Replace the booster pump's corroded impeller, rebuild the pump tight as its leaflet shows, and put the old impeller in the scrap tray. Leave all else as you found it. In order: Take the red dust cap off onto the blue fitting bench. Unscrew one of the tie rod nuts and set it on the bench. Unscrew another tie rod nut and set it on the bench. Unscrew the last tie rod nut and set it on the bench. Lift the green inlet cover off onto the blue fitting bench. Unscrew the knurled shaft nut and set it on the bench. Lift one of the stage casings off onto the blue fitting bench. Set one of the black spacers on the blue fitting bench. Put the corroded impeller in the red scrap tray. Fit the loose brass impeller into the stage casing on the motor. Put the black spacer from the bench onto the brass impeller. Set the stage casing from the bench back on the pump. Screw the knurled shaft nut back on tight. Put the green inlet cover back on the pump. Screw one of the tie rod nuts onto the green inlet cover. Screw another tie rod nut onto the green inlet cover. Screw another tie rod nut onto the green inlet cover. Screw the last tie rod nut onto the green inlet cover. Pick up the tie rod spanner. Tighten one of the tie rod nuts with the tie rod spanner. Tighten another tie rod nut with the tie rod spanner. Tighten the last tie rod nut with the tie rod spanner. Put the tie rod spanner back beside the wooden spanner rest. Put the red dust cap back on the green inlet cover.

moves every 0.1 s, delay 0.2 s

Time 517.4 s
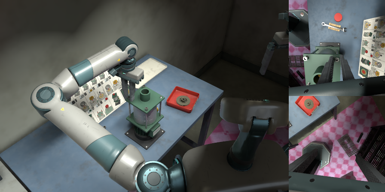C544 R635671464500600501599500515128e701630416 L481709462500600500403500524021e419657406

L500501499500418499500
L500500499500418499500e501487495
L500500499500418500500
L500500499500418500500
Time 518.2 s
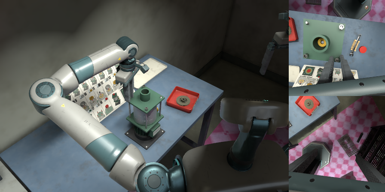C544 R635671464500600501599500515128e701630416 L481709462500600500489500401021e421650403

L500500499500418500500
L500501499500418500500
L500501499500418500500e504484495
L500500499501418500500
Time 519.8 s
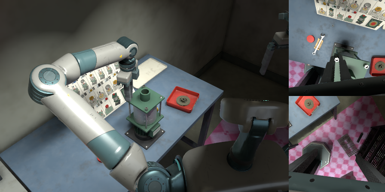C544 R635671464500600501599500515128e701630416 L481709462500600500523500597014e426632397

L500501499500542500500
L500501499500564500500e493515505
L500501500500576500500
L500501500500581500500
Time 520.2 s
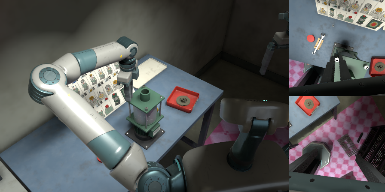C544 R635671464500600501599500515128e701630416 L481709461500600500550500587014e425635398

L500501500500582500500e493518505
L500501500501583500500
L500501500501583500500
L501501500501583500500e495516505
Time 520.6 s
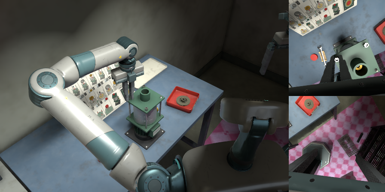C544 R635671464500600501599500515128e701630416 L481709461500600500595500532014e423640400

L501501500501583500500
L501501500501583500500
L501501500500583500500e496515505
L501501500500583500500
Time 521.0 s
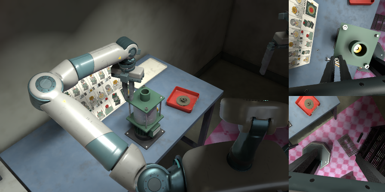C544 R635671464500600501599500515128e701630416 L481709461500600500586500449014e422645401

L501501500500583500500
L501501500500583500500e498513505
L501501500501583500500
L501501499501583500500
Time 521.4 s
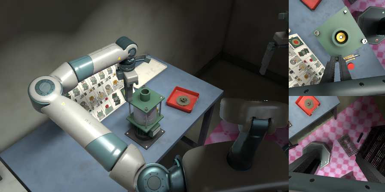C544 R635671464500600501599500515128e701630416 L481709462500600500518500402014e420649403

L501501499501583500500e498512504
L501501499501583500500
L501501499500583500500
L501501499500583501500e499512505
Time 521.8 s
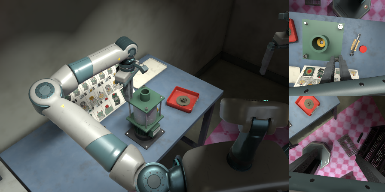C544 R635671464500600501599500515128e701630416 L481709462500600500438500422014e420653404

L501501499500583501500
L501501499500583501500
L501501499500578500500e499511504
L501501499500570500500
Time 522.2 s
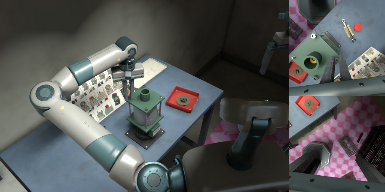C544 R635671464500600501599500515128e701630416 L481709462500600500400500506014e419657405

L501500499500552500500
L500500499500532500500
hold
hold
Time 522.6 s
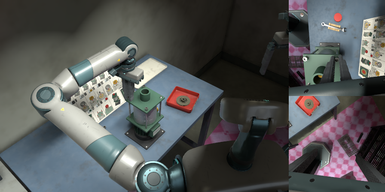C544 R635671464500600501599500515128e701630416 L481709462500600500420500560014e419660406

hold
hold
L500500499500500500510
L500500499500500500507
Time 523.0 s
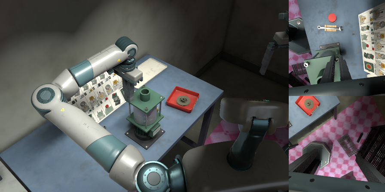C544 R635671464500600501599500515128e701630416 L481709462500600500426500567014e419660406

hold
hold
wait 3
L500501499500483500500
L500501499500460500500e500493497
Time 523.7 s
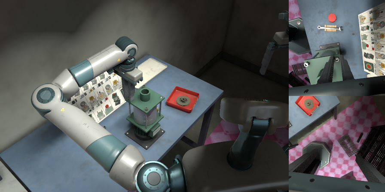C544 R635671464500600501599500515128e701630416 L481709462500600500426500567021e419660406

L500501499501438500500
L500500499501426500500
L501500499500421500500e501487496
L500500499500419499500
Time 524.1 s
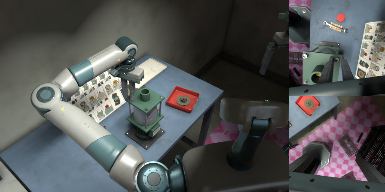C544 R635671464500600501599500515128e701630416 L481709462500600501401500514021e419658406

L500500499500418499500
L500501499500417499500e501487495
L500501498500417499500
L500501499500417499500
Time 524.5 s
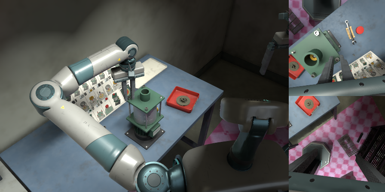C544 R635671464500600501599500515128e701630416 L481709462500600500424500435021e420654404

L500500499500418500500e503484495
L500500499500418500500
L501500499500418500500
L501500499500418500500e503485495
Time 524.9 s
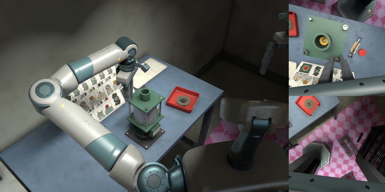C544 R635671464500600501599500515128e701630416 L481709462500600500500500400021e420650403

L500500499501417499500
L500501499501417499500
L500501499501417500500e503485494
L500501499500418500500
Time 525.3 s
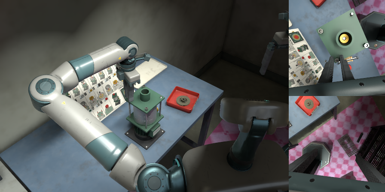C544 R635671464500600501599500515128e701630416 L481709462500600500568500427021e421646402

L500500499500419500500e506482495
L500500499500430499500
L500500499500446500479
L500500499500466500500
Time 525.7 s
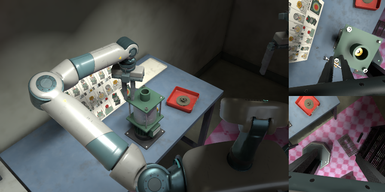C544 R635671464500600501599500515128e701630416 L481709462500600500600500501021e423641400

L500500499500482500500
hold
L501500499500499500500
L501501499500518500500
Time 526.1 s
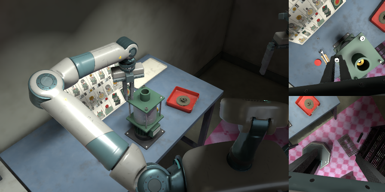C544 R635671464500600501599500515128e701630416 L481709462500600500595500530014e423640400

L501501499500542500500e497507502
L501501499500564500500
L501501499500576500500
L501501499500580500500e495515505
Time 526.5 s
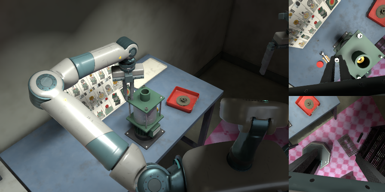C544 R635671464500600501599500515128e701630416 L481709462500600500600500490014e423641400

L501501499500582500500
L500501499500582500500
L500501499500583500500e497513504
L500501499500583500500
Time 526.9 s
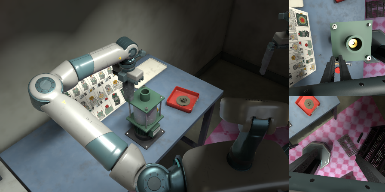C544 R635671464500600501599500515128e701630416 L481709462500600500559500419013e421646402

L500501499500583500500
L500501499500582500500e498513505
L500501499500582500500
L500501499501582500500
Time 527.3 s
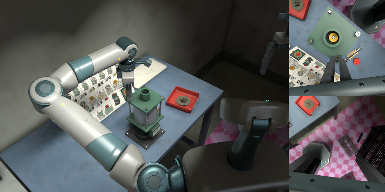C544 R635671464500600501599500515128e701630416 L481710462500600500477500403013e420650403

L500501500501582500500e498513504
L500501500501582500500
L500501500501583501500
L500501500501583501500e500511505
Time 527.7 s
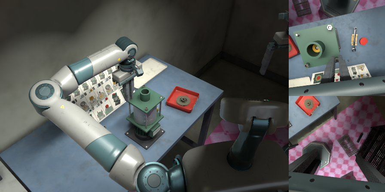C544 R635671464500600501599500515128e701630416 L481710461500600500417500444012e420654404

L500501500501583501500
L501501500500580500500
L501501500500567500500e499509503
L501501500500550500500
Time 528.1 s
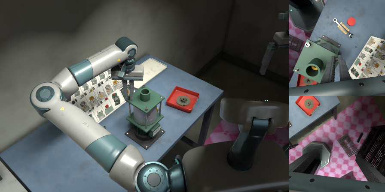C544 R635671464500600501599500515128e701630416 L481710461500600500403500526012e419658406

L501501500501530500500
hold
hold
hold
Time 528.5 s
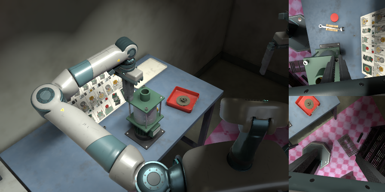C544 R635671464500600501599500515128e701630416 L481710461500600500423500564012e419660406

hold
hold
L501501500500500500510
L501501500500500500509
hold
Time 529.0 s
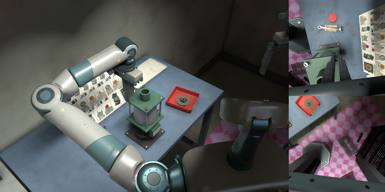C544 R635671464500600501599500515128e701630416 L481710461500600500424500565012e419660406

hold
L500500498501497500500
L500500498501478500500
L500500499500455500500e500492497
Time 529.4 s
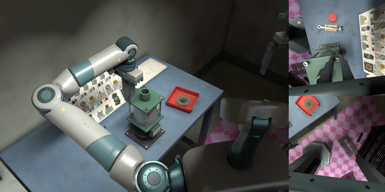C544 R635671464500600501599500515128e701630416 L481710462500600500424500565021e419660407

L500500499500435499500
L500500499500425499500
L500501499500431499500e501489496
L500501499500445500479
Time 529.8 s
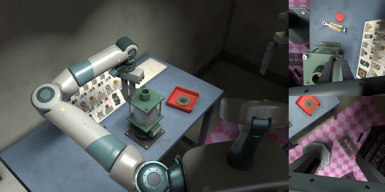C544 R635671464500600501599500515128e701630416 L481710462500600500404500527021e419658406

L500500499500464500500
L501500499500480500500
hold
L501500499500497500500
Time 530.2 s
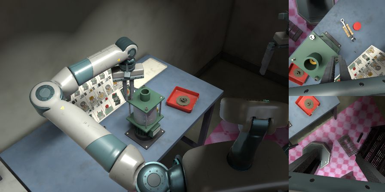C544 R635671464500600501599500515128e701630416 L481710462500600500405500470012e420655405

L501500499500510500500
L501500499500526500500
L501500499500530500500
L501500499500523500500
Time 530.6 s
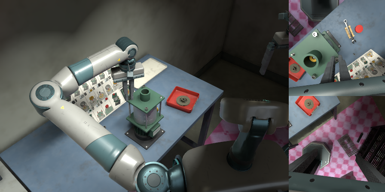C544 R635671464500600501599500515128e701630416 L481710462500600500403500474012e420656405

hold
hold
hold
hold
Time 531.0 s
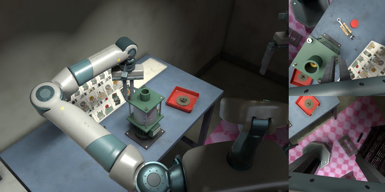C544 R635671464500600501599500515128e701630416 L481710462500600500400500493012e419657405

L501500499500516500500
L501500499500529500500e500502501
L501500499500530500500
hold
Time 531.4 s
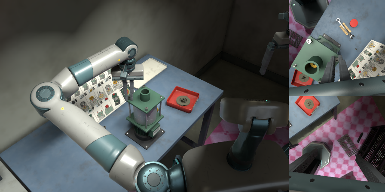C544 R635671464500600501599500515128e701630416 L481710462500600500400500504012e419657405

hold
hold
hold
hold
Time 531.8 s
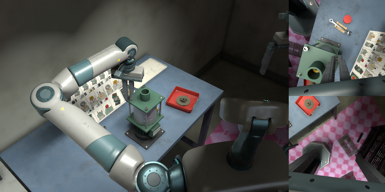C544 R635671464500600501599500515128e701630416 L481710462500600500402500521012e419658406

L500500499500500500510
L500500499500500500509
hold
hold
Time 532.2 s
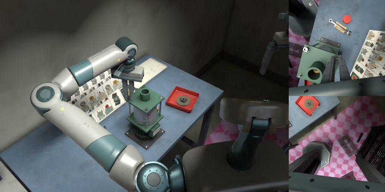C544 R635671464500600501599500515128e701630416 L481710462500600500402500522022e419658406

L500501499500496500500
L500501499500477500500
L500501499500453500500e501492498
L500500498500434500500
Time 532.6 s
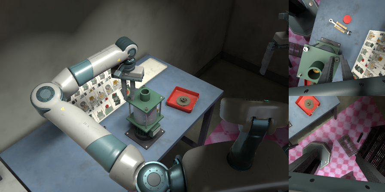C544 R635671464500600501599500515128e701630416 L481710462500600500401500512021e419658406

L500500498500425500500
L501500498500432500500e501489496
L500501499500447500479
L500501499501466500500
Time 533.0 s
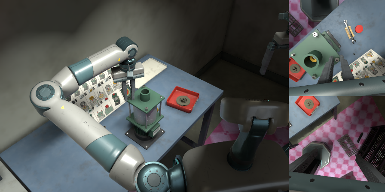C544 R635671464500600501599500515128e701630416 L481710462500600500417500444020e420655405

hold
L500501500500492500500
L500501500500499500500
L500501500500518500500
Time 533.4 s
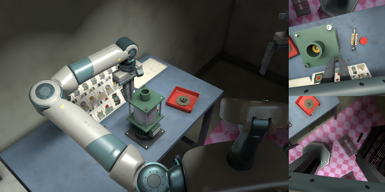C544 R635671464500600501599500515128e701630416 L481710462500600500432500427012e420653404

L500501500500542500500e499506502
L500501500500553500500
L500501500500550500500
L500501500500535500500
